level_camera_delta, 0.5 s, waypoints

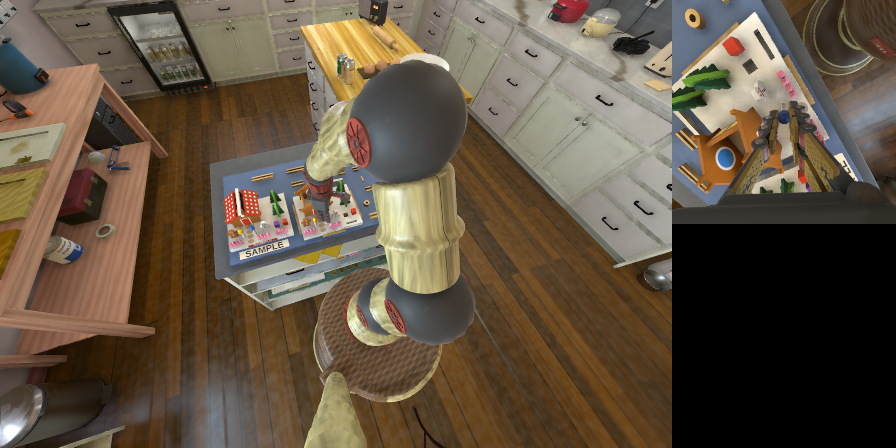R -40 737 462, 3 100 9, -22 9 -97, 15. Base. Camera 836, 0 87 50, 100 0 0

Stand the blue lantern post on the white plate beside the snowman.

R502513508488500502485 B500500500
